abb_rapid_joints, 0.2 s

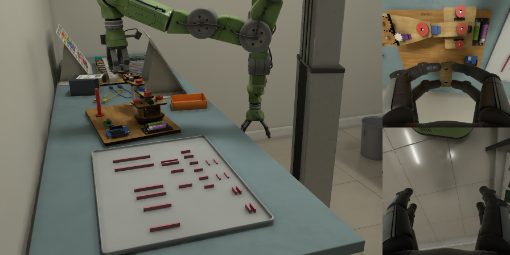R joints 92 2 -12 70 160 71 60, 71 -458 519, 0 0 -100, 99 13 0, 126, tips 18 -74 147, 18 74 147, -18 74 147, -18 -74 147. L joints -3 19 74 20 117 150 56, 594 174 1011, -1 1 -100, -43 90 1, 16, tips 19 16 130, 18 -17 130, -18 -17 130, -18 17 130. Torso joints 706. Base. Camera 246 1480 1314, 8 -93 -36, -100 -7 -3
T_ROB_R: MoveAbsJ [92.3,2.1,-11.9,70.2,160.4,71.2,60.4], vmax, fine, tool0;
T_ROB_R: g_MoveTo 126.1;
T_ROB_R: Set_thumb [18.4,-73.9,146.7];
T_ROB_R: Set_index [18.4,73.7,146.7];
T_ROB_R: Set_middle [-18.4,73.7,146.7];
T_ROB_R: Set_ring [-18.4,-73.7,146.7];
T_ROB_L: MoveAbsJ [-2.8,18.9,73.8,20.5,117.4,150.4,56.0], vmax, fine, tool0;
T_ROB_L: g_MoveTo 16.5;
T_ROB_L: Set_thumb [18.6,16.0,129.7];
T_ROB_L: Set_index [18.4,-16.5,129.6];
T_ROB_L: Set_middle [-18.4,-16.9,129.8];
T_ROB_L: Set_ring [-18.4,17.0,129.9];
Set_torso [705.7];
Set_base [0.0,0.0,0.0];

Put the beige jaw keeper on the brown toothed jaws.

T_ROB_R: MoveAbsJ [92.3,2.1,-11.9,70.3,160.4,71.3,60.3], vmax, fine, tool0;
T_ROB_R: Set_thumb [18.4,-73.8,146.7];
T_ROB_R: Set_index [18.4,73.6,146.7];
T_ROB_R: Set_middle [-18.4,73.6,146.7];
T_ROB_R: Set_ring [-18.4,-73.6,146.7];
T_ROB_L: MoveAbsJ [-9.5,18.5,73.7,21.3,117.6,150.8,63.7], vmax, fine, tool0;
T_ROB_L: g_MoveTo 1.4;
T_ROB_L: Set_thumb [18.6,14.3,128.5];
T_ROB_L: Set_index [18.4,-13.4,128.3];
T_ROB_L: Set_middle [-18.4,-12.0,127.3];
T_ROB_L: Set_ring [-18.4,11.7,127.4];
Set_base [-0.1,-0.1,0.0];
